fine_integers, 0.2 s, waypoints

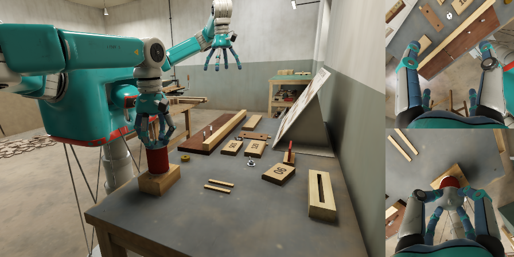R 363 -215 130, -1 0 -100, -100 -9 1, 41, tips 0 -26 123, 29 0 123, 0 29 124, -28 0 124. L 420 241 291, -1 1 -100, 0 -100 -1, 126, tips 0 73 123, 73 0 123, 0 -73 123, -73 0 123. Base. Camera 660 -649 319, -38 87 -30, 92 38 -5
36312,-21478,13010,23195,-21155,-94,4132,0,-2580,12290,2858,0,12342,0,2891,12383,-2844,0,12379,41999,24117,29140,-31347,19,107,12610,0,7273,12311,7278,0,12309,0,-7278,12309,-7280,0,12308,0,0,0

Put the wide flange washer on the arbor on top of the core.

36377,-21461,12887,23186,-21151,-59,2661,0,-1683,11941,1412,0,11787,0,1251,11801,-1303,0,11805,42027,24103,29134,-31345,18,115,12610,0,7273,12311,7278,0,12309,0,-7278,12309,-7280,0,12308,13,0,0
